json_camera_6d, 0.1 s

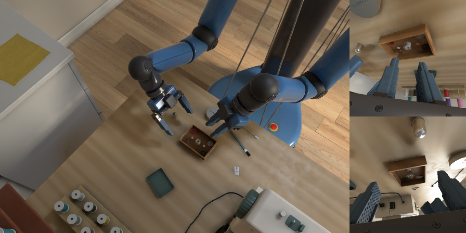R 15 14 934, 51 70 49, 64 -69 32, 94. L 124 39 895, -52 53 67, 30 85 -43, 30. Camera 916, -3 -44 -90
{"right": {"position": [0.015, 0.014, 0.934], "rotation": [-0.567, -0.152, 0.809, 0.644, -0.695, 0.321], "gripper": 0.094}, "left": {"position": [0.124, 0.039, 0.895], "rotation": [0.798, 0.023, 0.603, 0.302, 0.850, -0.432], "gripper": 0.030}}

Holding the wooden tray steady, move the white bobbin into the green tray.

{"right": {"position": [0.028, 0.031, 0.945], "rotation": [-0.571, -0.147, 0.807, 0.637, -0.699, 0.323], "gripper": 0.094}, "left": {"position": [0.114, 0.045, 0.903], "rotation": [0.798, 0.023, 0.603, 0.302, 0.850, -0.432], "gripper": 0.030}}
